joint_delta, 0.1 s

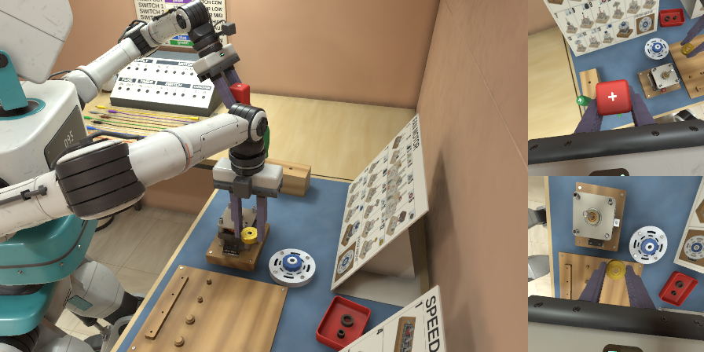R joints 118 19 -115 83 -62 79 -15, 504 -95 136, 0 0 -100, 94 -35 0, 38. L joints 114 55 -84 107 99 -83 25, 508 198 276, 43 -25 -87, -50 -87 0, 42. Torso joints 285. Camera 482 -753 716, 7 83 -55, 100 -8 0

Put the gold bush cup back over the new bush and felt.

R518433533456532534532490 L501500501500501499500490
